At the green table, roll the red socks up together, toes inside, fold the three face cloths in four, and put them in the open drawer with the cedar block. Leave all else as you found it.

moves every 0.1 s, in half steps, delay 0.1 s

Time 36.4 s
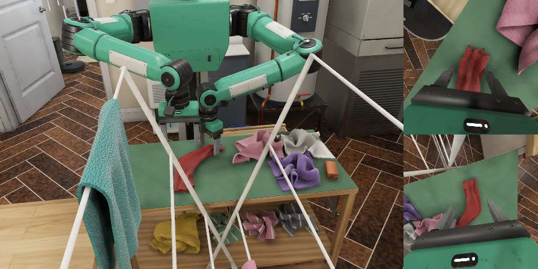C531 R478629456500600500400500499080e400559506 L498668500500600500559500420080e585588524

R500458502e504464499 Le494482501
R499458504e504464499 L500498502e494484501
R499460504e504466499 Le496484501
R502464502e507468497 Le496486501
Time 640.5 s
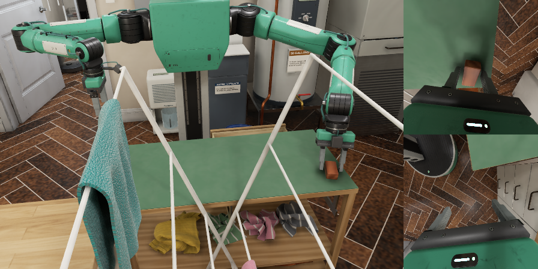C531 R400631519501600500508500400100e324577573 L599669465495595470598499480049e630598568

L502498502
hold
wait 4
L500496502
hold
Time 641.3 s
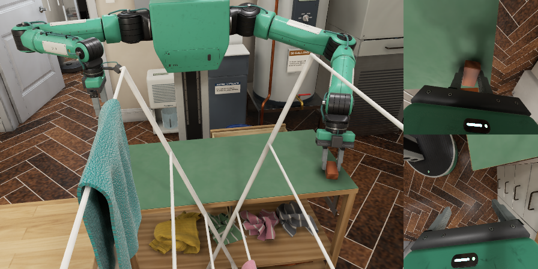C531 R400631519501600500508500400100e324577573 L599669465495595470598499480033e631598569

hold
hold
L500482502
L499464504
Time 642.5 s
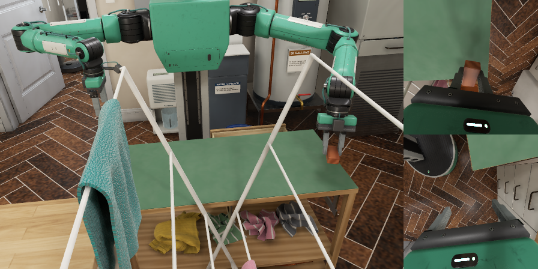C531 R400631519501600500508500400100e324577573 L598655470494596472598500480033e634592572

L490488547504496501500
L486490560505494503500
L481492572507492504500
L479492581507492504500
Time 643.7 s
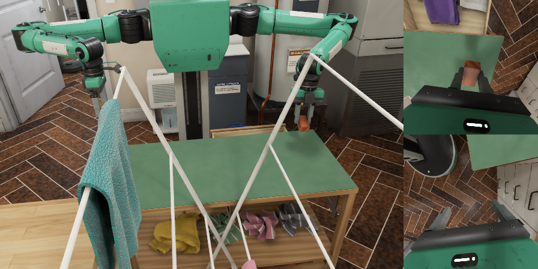C531 R400631519501600500508500400100e324578573 L585652519495599484600505499033e643586601

L481506574506492499500
L481510574506492499500
L482514570506492499500
L483518564504492499500
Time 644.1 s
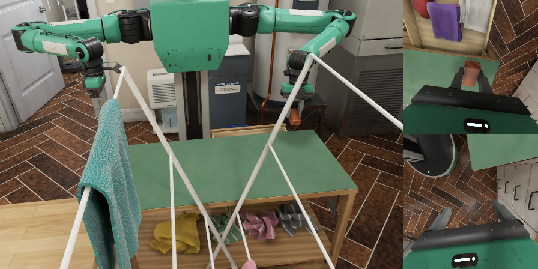C531 R400631519501600500508500400100e324578573 L581655534496599488600504505033e644584609

L487518552502494498500
L491518545502496498500
L495522534500498498500
L497526526498500498500
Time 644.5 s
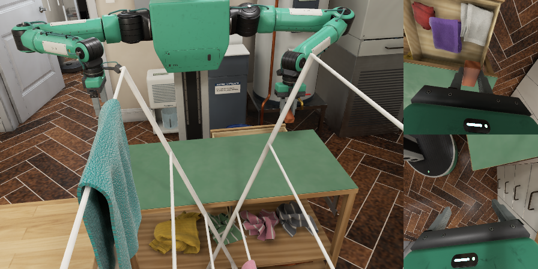C531 R400631519501600500508500400100e324578573 L579659544498599490600503509033e644583613

L499530522495500497500
L500534518493500496500
L499536516492500498500
L500538510492500498500
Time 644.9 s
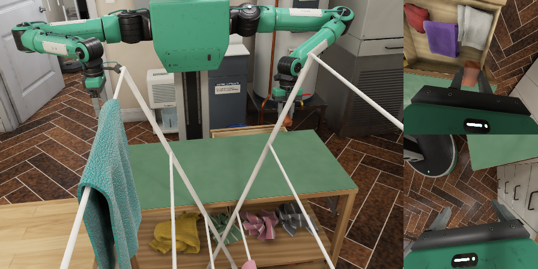C531 R400631519501600500508500400100e324578573 L579667547500599485600501508033e644583615

L501538506493500496500
L500538502493500496500
L500538500492500498500
L502538500492500498500
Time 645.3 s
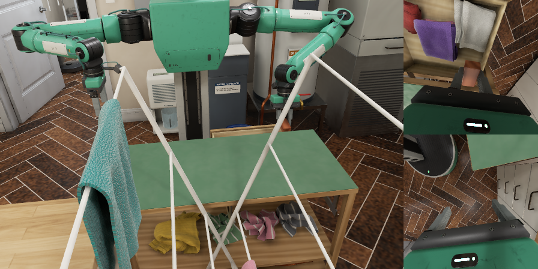C531 R400631519501600500508500400100e324578573 L579676548502598480600500508033e644586614

L500538498492500498500
L501540496492500500500e497512483
L501540496492500500500
L501540494492500498500
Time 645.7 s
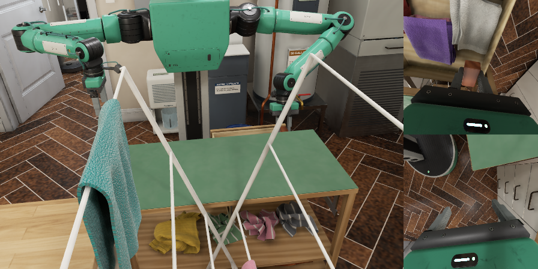C531 R400631519501600500508500400100e324578573 L579685547502596474600500508033e644589611

L500544492494500499500
L502542490494500499500
L501524494
L500506498
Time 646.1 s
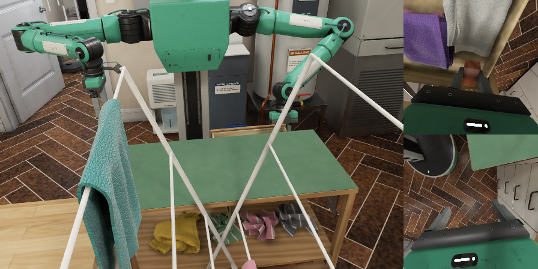C531 R400631519501600500508500400100e324578573 L579693545503595470600499508033e643593608

L498496500498500500500
hold
L500498502
L500502500
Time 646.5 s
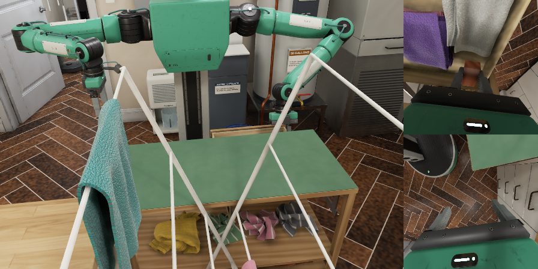C531 R400631519501600500508500400100e324578573 L579693545503595470600499508033e643593608

L501512494
L500522490
L499528487
L500526488
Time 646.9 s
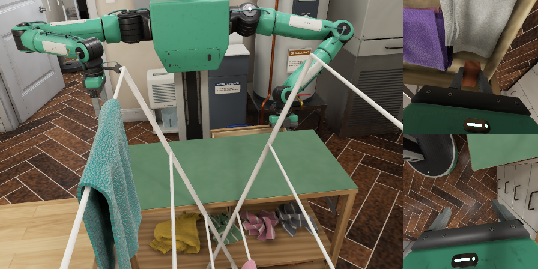C531 R400631519501600500508500400100e324578573 L579697543503595470600499508033e642596605

L500524490
L500522492
L500520492
L501516494
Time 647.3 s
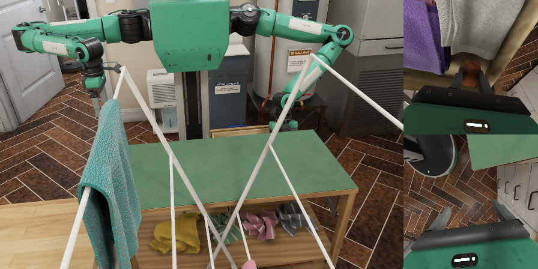C531 R400631519501600500508500400100e324578573 L579703540503595470600499508033e641599602

L500514498
L500514500
L500514498
L500514498
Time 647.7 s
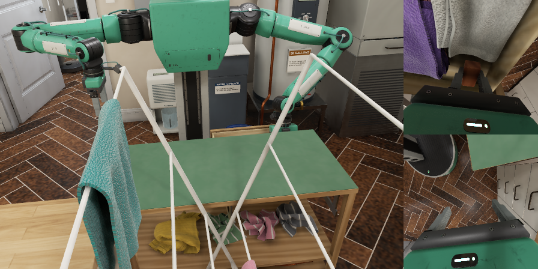C531 R400631519501600500508500400100e324578573 L579706539503595470600499508033e640601600

L500512498
L500510500
L500508500
L500506500
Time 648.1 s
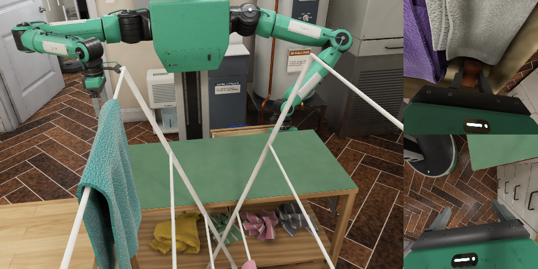C531 R400631519501600500508500400100e324578573 L579709539503595470600499508033e640603599

hold
hold
hold
L500498502500498500510
L500498502500498500503
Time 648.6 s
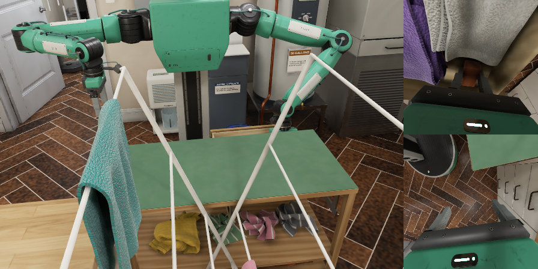C531 R400631519501600500508500400100e324578573 L579709539503595470600499508035e640603599

hold
L500498502500500500510
hold
hold
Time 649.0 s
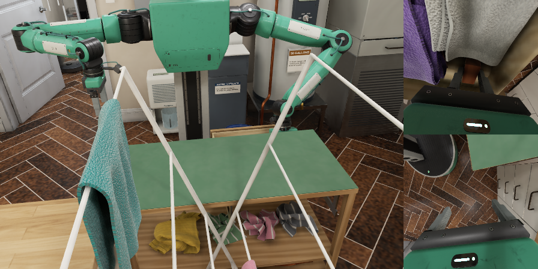C531 R400631519501600500508500400100e324578573 L579709539504595470600499509046e640603599

L500500500500500500504
hold
L500498502
L500496502
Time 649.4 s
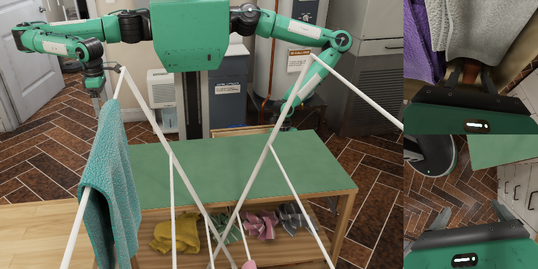C531 R400631519501600500508500400100e324578573 L579710539504595470600499509050e640603599

L500490502
L499484504
L501476506
L501468506
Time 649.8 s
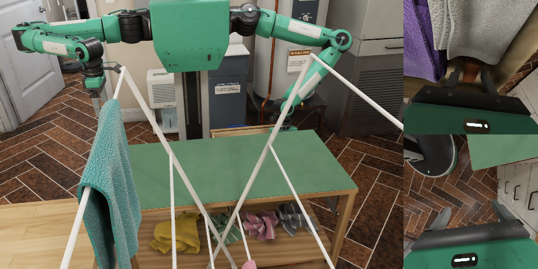C531 R400631519501600500508500400100e324578573 L579707539504595470600499509050e640602600

L500464508502500500500
L498466512
L497470514502502500500
L499476514504500501500
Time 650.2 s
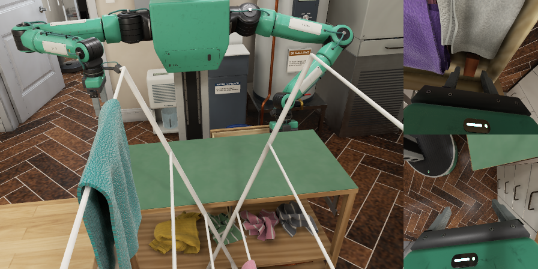C531 R400631519501600500508500400100e324578573 L579700541503596471600499509050e642598603

L499478516506500501500
L496480518508500502500
L494480521510500500500
L493482523512500500500
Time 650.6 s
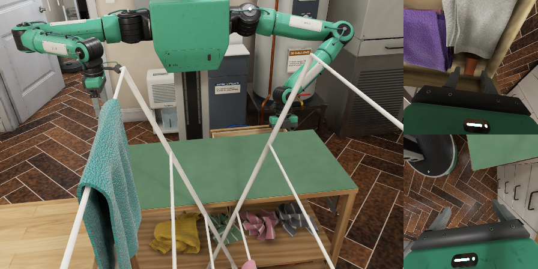C531 R400631519501600500508500400100e324578573 L578695544502597476600500509050e642595605

L493484523512500500500
L495486525514500501500
L494488529516500501500
L492488531516500501500
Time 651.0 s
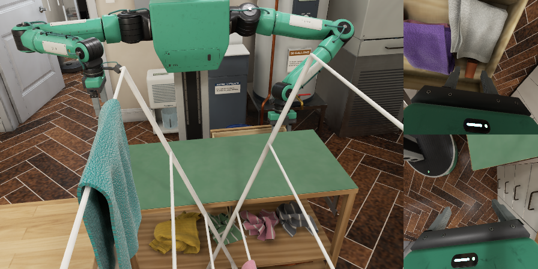C531 R400631519501600500508500400100e324578573 L577692550502599486600499509050e643594605

L493490525512500500500
L498496512506500501500
hold
hold
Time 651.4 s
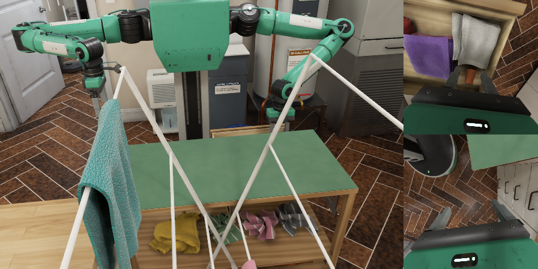C531 R400631519501600500508500400100e324578573 L576691553501600493600499509050e643593606

L500498502
L498500512502500500488
L496506528504500501500
L496512538506500501478
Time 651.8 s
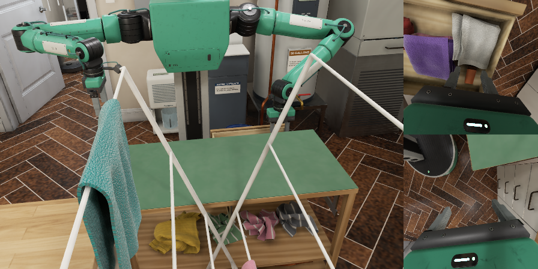C531 R400631519501600500508500400100e324578573 L576691555501600494600500509039e643593606

L496512540506500499500e502498502
L496512538504500499492e500496498
L495512534504500501500e500500502
L496514530504500501495
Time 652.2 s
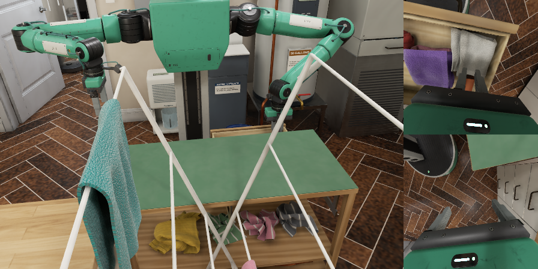C531 R400631519501600500508500400100e324577573 L575694563501600498600499509019e643593607

L497514526
L498514522502500500500
L499516516
L498516512
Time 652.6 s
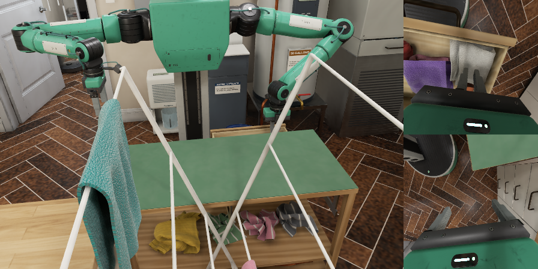C531 R400631519501600500508500400100e324578573 L574697568501600500600499509014e643594607

L498516510
L498518508
L498518508
L498518508
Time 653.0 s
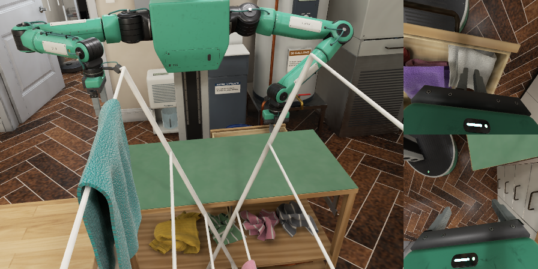C531 R400631519501600500508500400100e324578573 L574702570501600500600499509014e642596606

L499520506
L499520504
L499520504
L499516504
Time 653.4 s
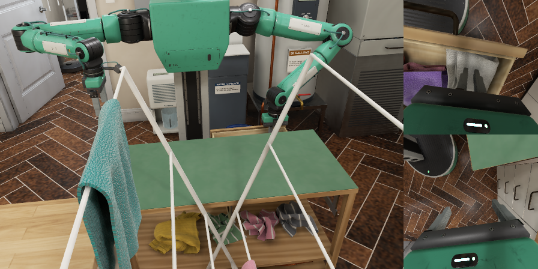C531 R400631519501600500508500400100e324578573 L574706571501600500600499509014e642599605

hold
hold
hold
L500502500
hold
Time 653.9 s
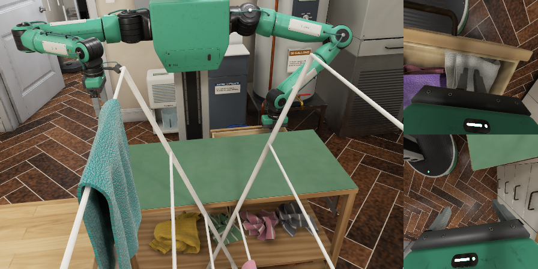C531 R400631519501600500508500400100e324578573 L574708571501600500600499509014e641599605

L500502502
L500502502
L498502502
L496500501
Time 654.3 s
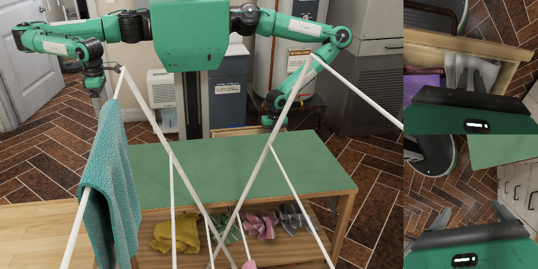C531 R400631519501600500508500400100e324578573 L574709571501600500600499509014e641600604

L494498501
L494498501
L492498500
L492500500
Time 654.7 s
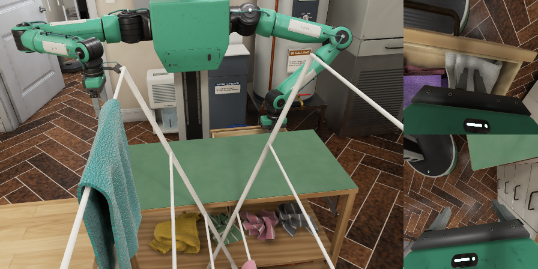C531 R400631519501600500508500400100e324578573 L572708571501600500600499509014e641601603

L494500501
hold
hold
hold
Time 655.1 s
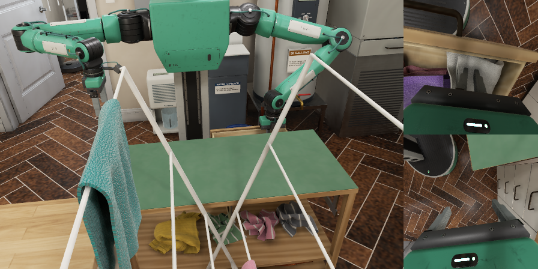C531 R400631519501600500508500400100e324578573 L571709571501600500600499509014e641601603

L502498500
L506498501
L506496501
L505494503
L504488501
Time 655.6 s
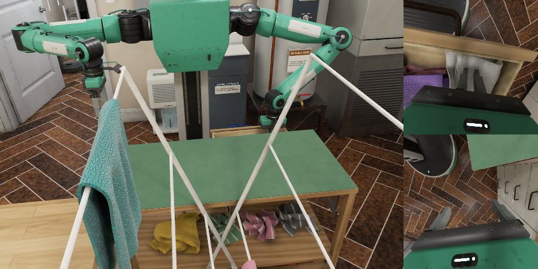C531 R400631519501600500508500400100e324578573 L572708571501600500600499509014e641600604

L502482500
L500474500
L500468500500500500503
L502468500
